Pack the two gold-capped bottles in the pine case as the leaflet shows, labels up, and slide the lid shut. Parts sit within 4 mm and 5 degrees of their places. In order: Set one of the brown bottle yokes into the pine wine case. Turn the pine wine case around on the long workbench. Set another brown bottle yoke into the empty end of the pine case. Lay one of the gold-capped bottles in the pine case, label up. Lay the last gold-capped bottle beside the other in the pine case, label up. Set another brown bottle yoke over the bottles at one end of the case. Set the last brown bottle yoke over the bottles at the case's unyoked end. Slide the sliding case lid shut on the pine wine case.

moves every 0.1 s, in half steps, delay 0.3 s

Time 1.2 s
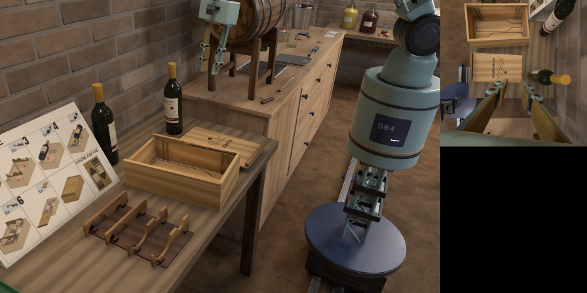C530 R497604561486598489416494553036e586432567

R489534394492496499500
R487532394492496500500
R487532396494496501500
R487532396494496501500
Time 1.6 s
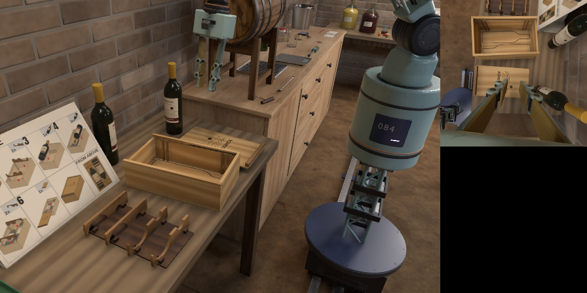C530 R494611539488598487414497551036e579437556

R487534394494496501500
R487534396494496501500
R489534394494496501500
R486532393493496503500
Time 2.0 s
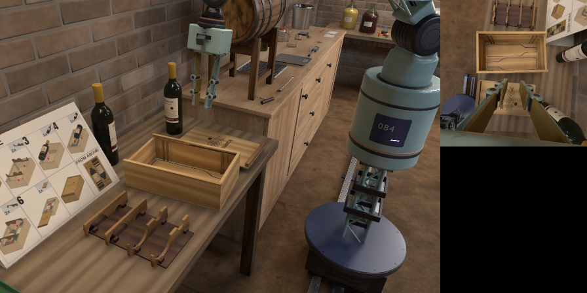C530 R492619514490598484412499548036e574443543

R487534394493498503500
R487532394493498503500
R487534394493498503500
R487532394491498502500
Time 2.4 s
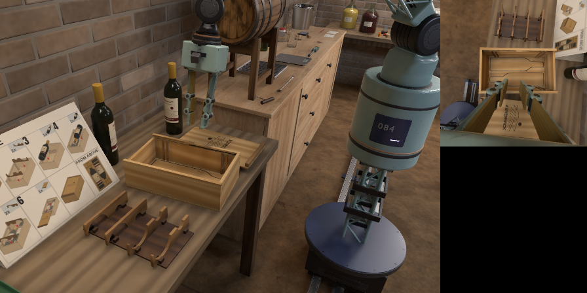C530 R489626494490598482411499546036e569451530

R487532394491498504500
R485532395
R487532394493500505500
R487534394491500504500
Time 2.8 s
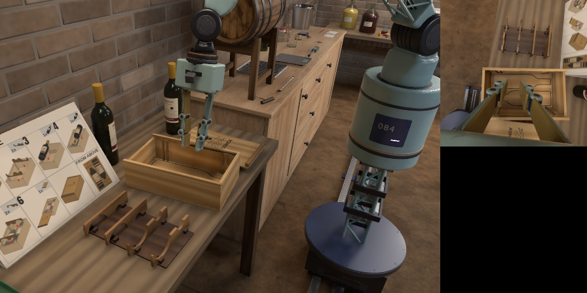C530 R487633471490597479411500545036e565460517

R486532393491500504500
R485532395491500504500
R487532394491500506500
R487534396489500506500
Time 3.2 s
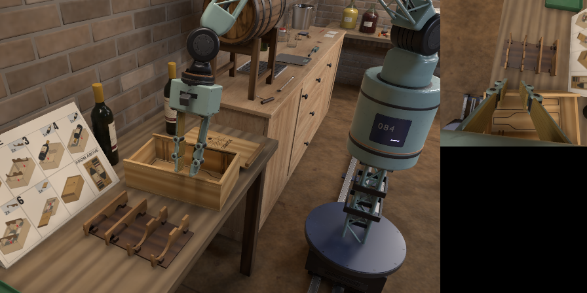C530 R484640449488596476411500545036e563470503

R487528406
R489520429491500504500
R494510456
R495504481
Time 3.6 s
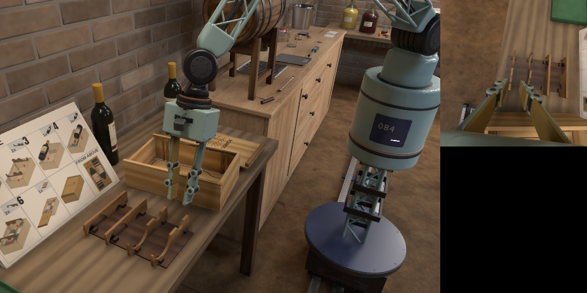C530 R482648427487595472410500545036e562480491

hold
hold
hold
hold
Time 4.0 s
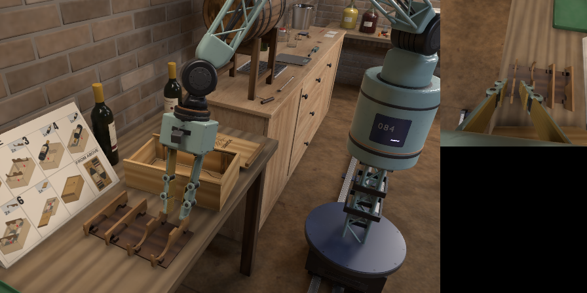C530 R481649421485594470411500545036e562483489

R498516498
R497536495
R493558493
R492562490
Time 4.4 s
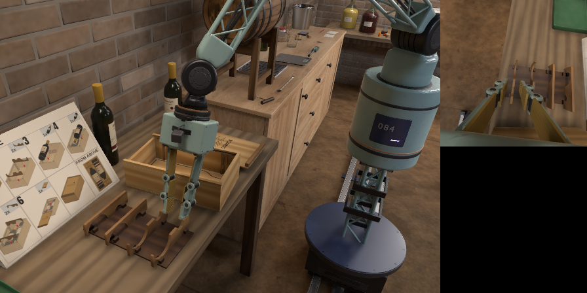C530 R481650421485594469411500545036e561483489

R494558491500502502500
R495548493
R499538496
R497530495
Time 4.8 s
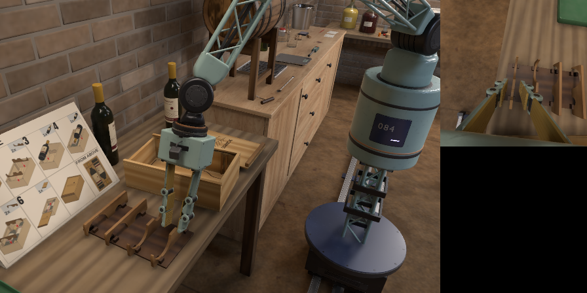C530 R479663420485594470411500545036e557493486

R498518498
R500506500
hold
R500498500500500500464
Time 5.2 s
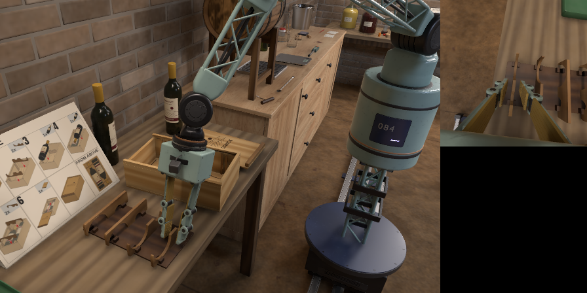C530 R479669419485594470411500545036e556499484

R500500500
hold
hold
hold
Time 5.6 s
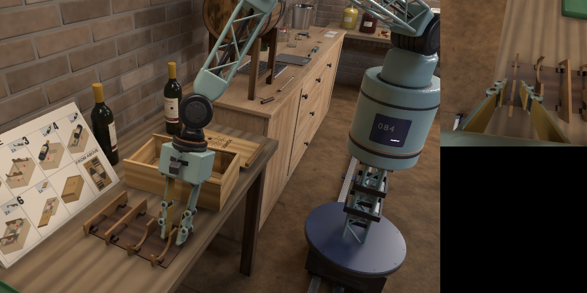C530 R479669419484594470411500545032e556498484

hold
hold
hold
R500474500
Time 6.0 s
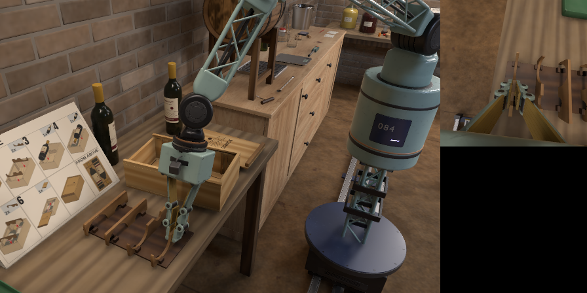C530 R479669419484594470411500545007e556498484

R500446500
R502416502
R501404504
R508402520500498498500
R517406540498496498500
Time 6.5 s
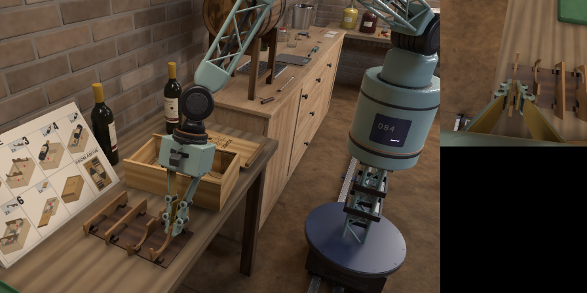C530 R479659419483594469411499545007e559491486

R524428566498494498500
R533448586499492496500
R537470596498492498500
R540482601499492496500
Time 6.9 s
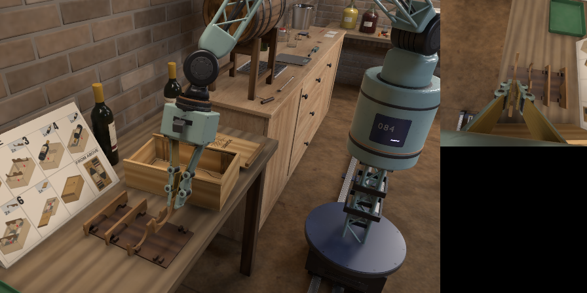C530 R483638429484593468410499543007e565474494

R542492603501494496500
R541500605503494496500
R542508604502494498500
R542514603
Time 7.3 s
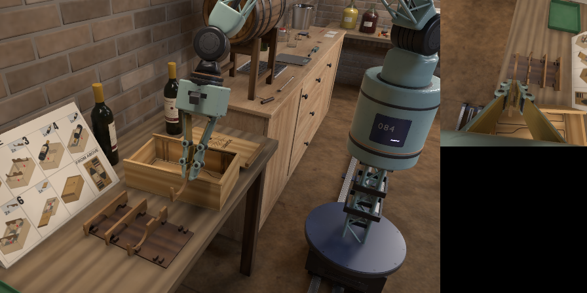C530 R491635451485593465408500539007e567462508

R542522604505496497500
R540526599507496497500
R533526582
R525522560505498497500
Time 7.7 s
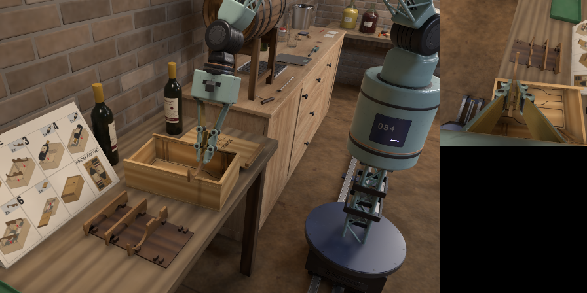C530 R499637470486593465407499536007e567456520

R514516531505498497500
hold
hold
hold
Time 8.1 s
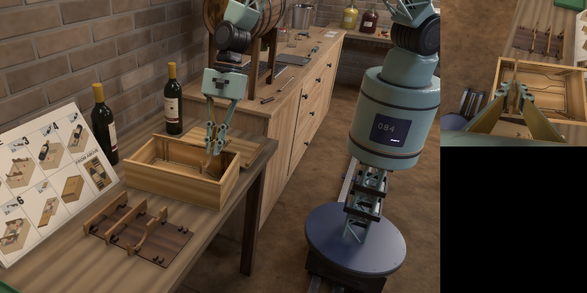C530 R504641483487593466406500535007e565456527

R511504498
R519510497
R513520496
R504526499
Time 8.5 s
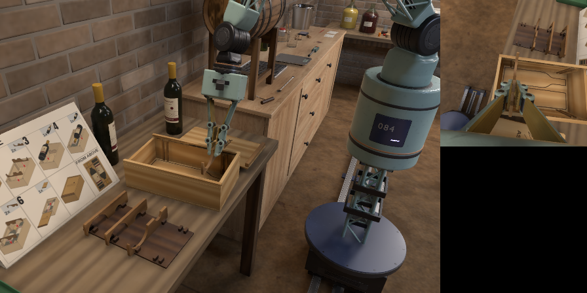C530 R505641483488594468406500535007e565456526

R500530500
R500530502
R498536500
R498544500
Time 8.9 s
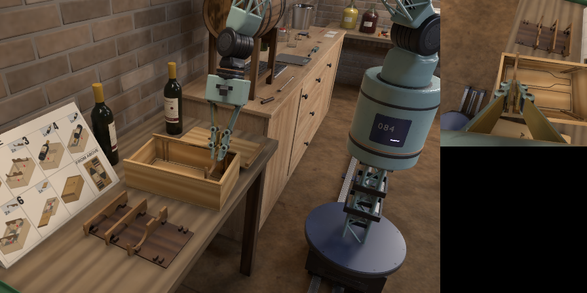C530 R507646482488594468406500535007e563459524

R500556500
R500562500
R500560500
R500552500
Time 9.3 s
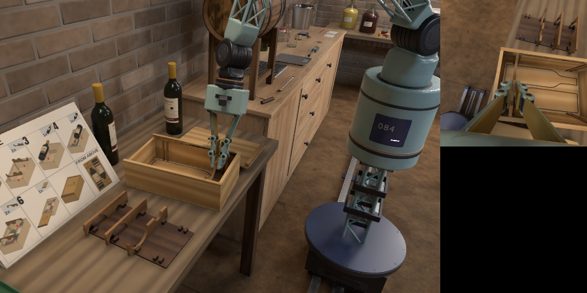C530 R507656482488594468406500535007e558467522

R500540500
R500526500
R500512500
R500504500502500500500
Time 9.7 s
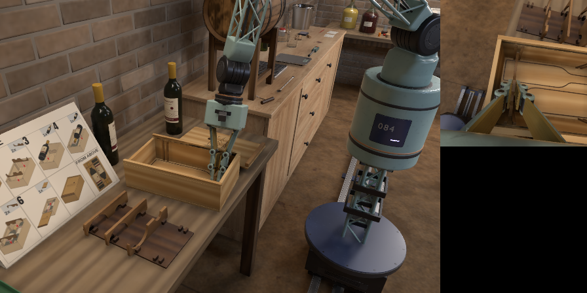C530 R507668482488594468406500535007e552476521

hold
hold
R500502500502500500510
hold
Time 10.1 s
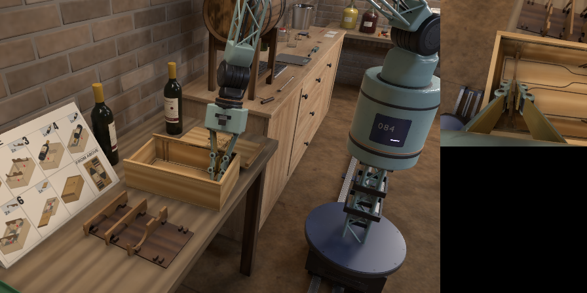C530 R507669482488594468406500534007e551477520

hold
hold
R500496500
R500476502
R502450502
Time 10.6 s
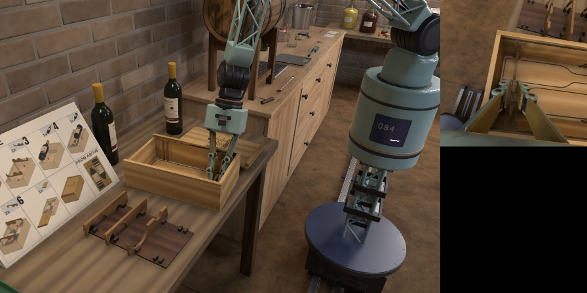C530 R507669482488594468406499534018e551477520

R502422502
R501408504500498498500
R496412511502488500500
R490426519504476503523
